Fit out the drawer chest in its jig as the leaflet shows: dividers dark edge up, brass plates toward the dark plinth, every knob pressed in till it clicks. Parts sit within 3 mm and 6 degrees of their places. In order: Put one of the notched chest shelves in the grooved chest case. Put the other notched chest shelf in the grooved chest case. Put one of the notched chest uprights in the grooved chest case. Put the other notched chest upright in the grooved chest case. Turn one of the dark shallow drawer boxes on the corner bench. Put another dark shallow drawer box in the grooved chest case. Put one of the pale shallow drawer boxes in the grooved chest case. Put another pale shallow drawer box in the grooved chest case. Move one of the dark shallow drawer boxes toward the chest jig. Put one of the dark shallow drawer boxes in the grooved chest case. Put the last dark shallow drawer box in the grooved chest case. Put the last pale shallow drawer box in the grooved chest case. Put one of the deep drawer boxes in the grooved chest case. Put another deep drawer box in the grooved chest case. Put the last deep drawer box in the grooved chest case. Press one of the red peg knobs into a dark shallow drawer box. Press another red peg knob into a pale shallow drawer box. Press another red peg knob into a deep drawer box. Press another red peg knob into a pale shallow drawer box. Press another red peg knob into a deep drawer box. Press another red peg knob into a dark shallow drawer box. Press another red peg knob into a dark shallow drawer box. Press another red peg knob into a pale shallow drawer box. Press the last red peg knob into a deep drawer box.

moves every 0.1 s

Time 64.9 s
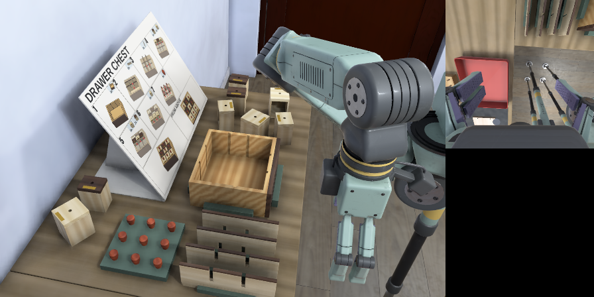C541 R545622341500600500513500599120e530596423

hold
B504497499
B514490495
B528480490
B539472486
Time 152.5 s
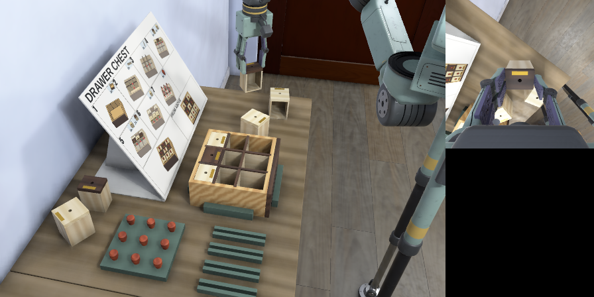C541 R520646509500600500594500533051e602606541

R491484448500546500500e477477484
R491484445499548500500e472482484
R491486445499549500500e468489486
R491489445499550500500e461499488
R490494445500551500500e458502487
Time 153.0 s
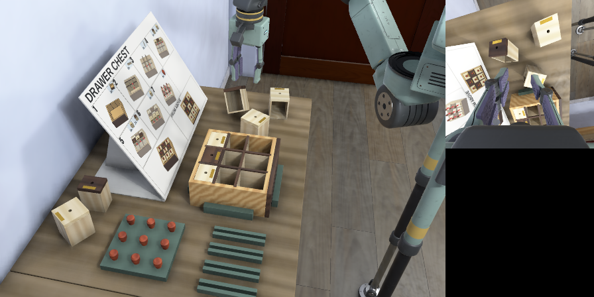C541 R516638481500600501587500450041e586598532

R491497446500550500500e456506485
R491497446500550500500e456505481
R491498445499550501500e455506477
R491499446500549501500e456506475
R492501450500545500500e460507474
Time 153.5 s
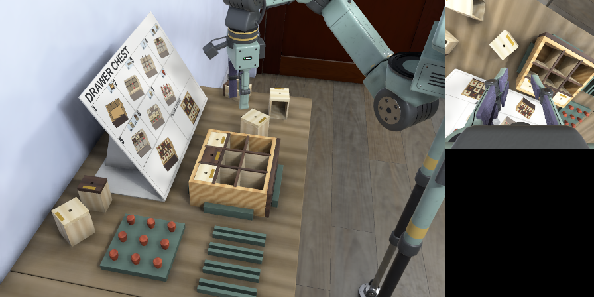C541 R511637452501600501516501401041e563600521

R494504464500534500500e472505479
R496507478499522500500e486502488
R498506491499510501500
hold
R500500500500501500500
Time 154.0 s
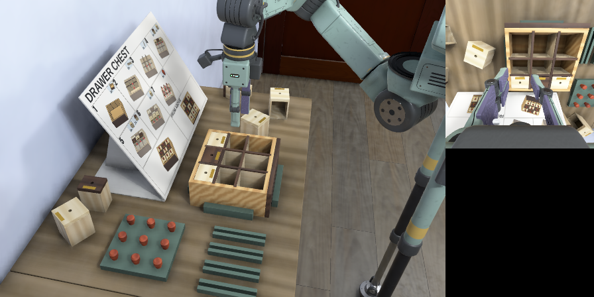C541 R509639441501600501481501402041e556601515

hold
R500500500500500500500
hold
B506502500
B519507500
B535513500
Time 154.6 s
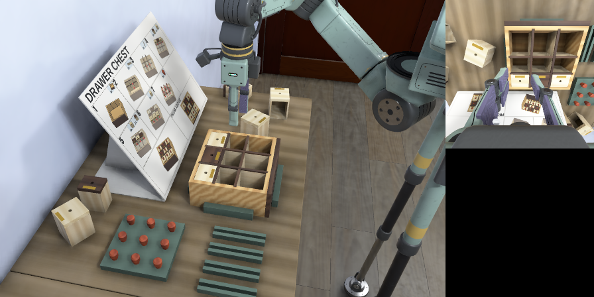C541 R507639442500600501480501402041e553600515

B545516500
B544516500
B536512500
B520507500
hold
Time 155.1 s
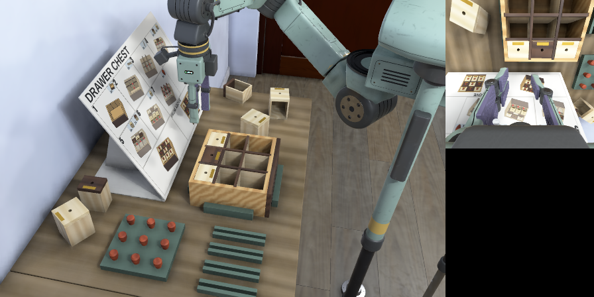C541 R486640445501600500480501402041e532600519

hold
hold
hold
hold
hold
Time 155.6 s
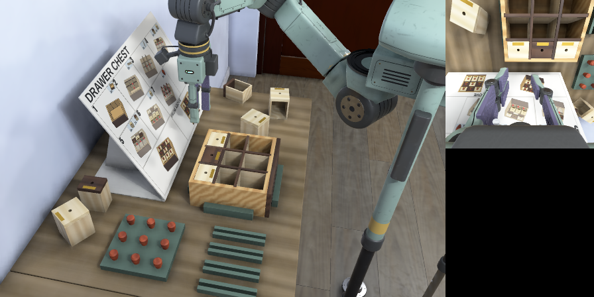C541 R487639445501600500480501402041e533600518

R502500507500493500525
R503500517499484501500
R506500529499472501500
R508500538500463500500
R509501544501456500500e519521527
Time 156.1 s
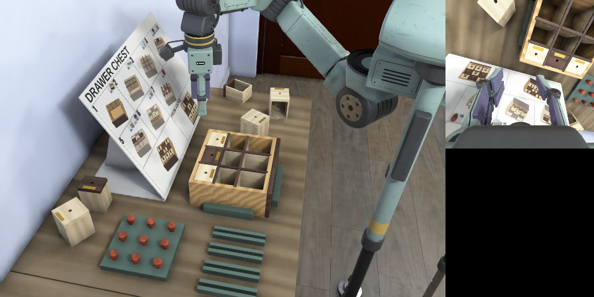C541 R489639455500600500516500401064e536608526

R510500548500453500500e530511527
R511500550500451500500e536505526
R510500548501452499500e539498521
R510500548501452500500e540497518
R510500549501451500500e539500517
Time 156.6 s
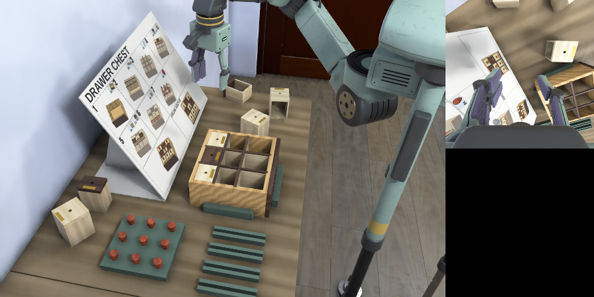C541 R494639480500600500585500447066e554611539

R511500550500451500500e539498514
R510500549501451500500e538497511
R510500548501452500500e535499508
R510500549501451500500e533501507
R510500550501451500500e531499505
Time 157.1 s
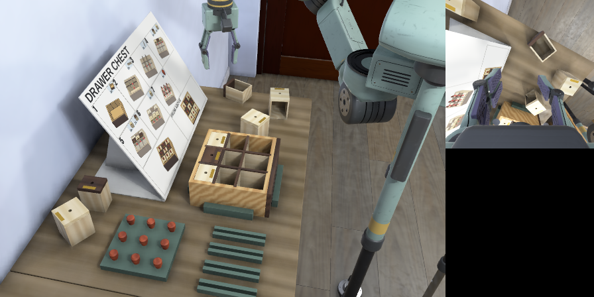C541 R499639506500600499595500532066e574611545

R510501546500453499500e527498503
R509507541497458496500e518500502
R507514532493467492500e508500500
R505524518489481487500e492504501
R503531506487492482500e481505500
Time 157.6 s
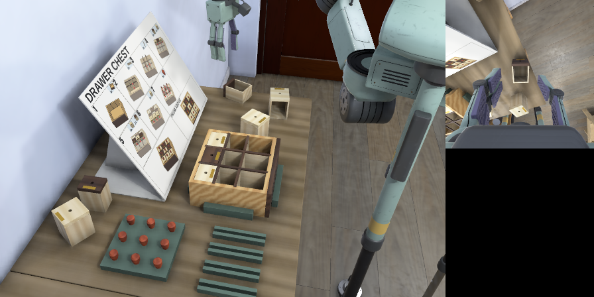C541 R503645524512599491557501582066e580612547

R501536499488498483500e479506500
R501537499491500486500e483510501
R501530499495500492500e490512503
R500521500e497510503
R500510500
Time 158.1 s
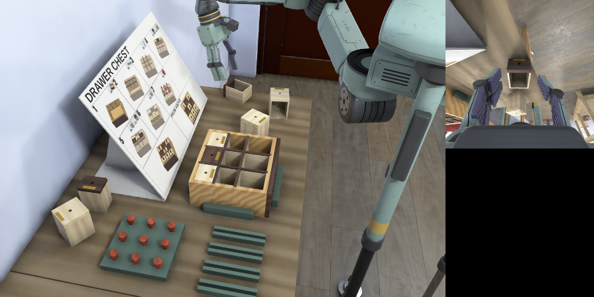C541 R503661524532592478556500583066e573617547

R500504500
hold
hold
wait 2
R501499500
hold
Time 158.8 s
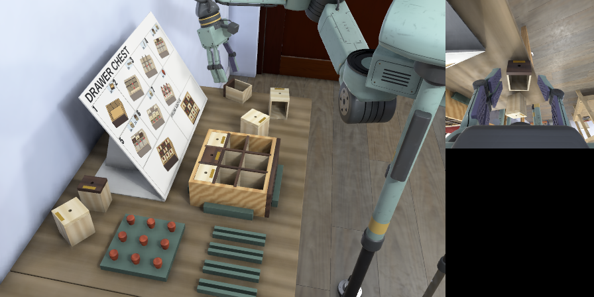C541 R504661524531593479556500583066e573617548

hold
hold
R502507498
R504513496501501501500
R505517495
R505517496
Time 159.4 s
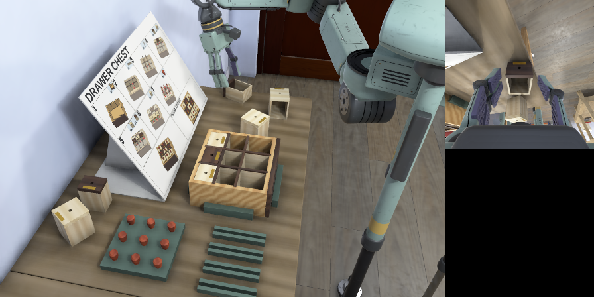C541 R505666523530593479556500583066e575619548

R505515497e506501501
R504512497e505495499
hold
R501502499
hold
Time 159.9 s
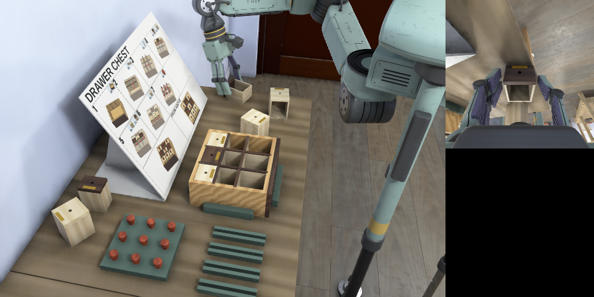C541 R507671522530593479557500582066e577618549

R500500500500500500475
hold
hold
hold
hold
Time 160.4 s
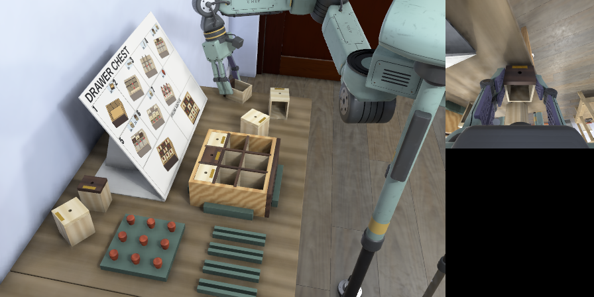C541 R507671522530593479557500582051e577619549

hold
hold
hold
R500495501
R500487501
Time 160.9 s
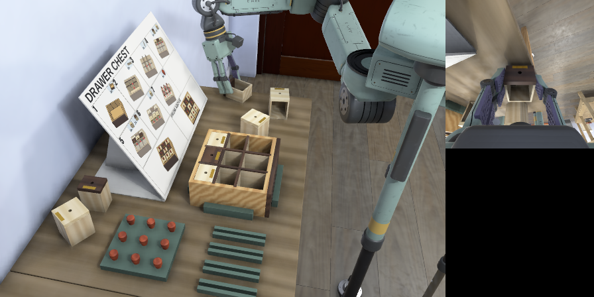C541 R507669522530593479557500582051e577618549

R500482500
R500482499
R500488500
R500494500
hold
